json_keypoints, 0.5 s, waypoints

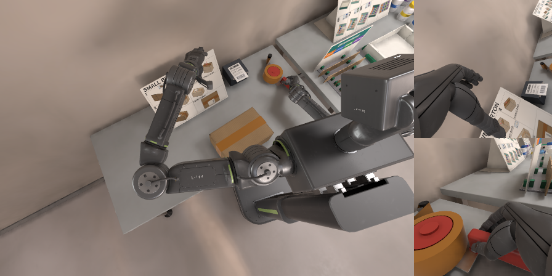R 555 -227 36, 68 27 -68, 38 -92 2, 16, tips 12 23 104, 14 52 105, 3 51 105, -10 50 100, -23 48 92. L 477 269 461, 30 -17 -94, -81 47 -34, 81, tips 13 10 103, 18 -89 104, 4 -89 105, -11 -90 102, -24 -88 86. Base. Camera 0 348 1061, 33 -2 -95, -29 -95 -8
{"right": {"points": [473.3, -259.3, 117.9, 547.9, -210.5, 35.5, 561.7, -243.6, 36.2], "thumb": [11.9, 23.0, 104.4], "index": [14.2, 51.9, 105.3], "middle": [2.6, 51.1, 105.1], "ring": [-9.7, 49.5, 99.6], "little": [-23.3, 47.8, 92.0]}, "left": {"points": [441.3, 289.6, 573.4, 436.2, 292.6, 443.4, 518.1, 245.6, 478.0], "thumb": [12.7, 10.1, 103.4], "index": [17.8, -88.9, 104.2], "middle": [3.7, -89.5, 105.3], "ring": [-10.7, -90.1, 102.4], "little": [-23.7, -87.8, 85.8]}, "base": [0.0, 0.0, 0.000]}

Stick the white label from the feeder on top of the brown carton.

{"right": {"points": [473.9, -258.5, 118.1, 547.1, -208.4, 34.9, 562.1, -244.5, 35.6], "thumb": [11.8, 22.0, 104.4], "index": [14.3, 53.8, 105.2], "middle": [2.4, 53.4, 104.7], "ring": [-10.0, 51.9, 99.6], "little": [-23.5, 50.2, 91.6]}, "left": {"points": [441.1, 289.5, 573.5, 435.9, 292.8, 443.5, 517.9, 245.7, 478.0], "thumb": [12.7, 10.4, 103.5], "index": [17.7, -88.3, 104.3], "middle": [3.7, -89.6, 105.3], "ring": [-10.6, -90.1, 102.5], "little": [-23.6, -87.6, 85.6]}, "base": [0.1, -0.1, 0.000]}
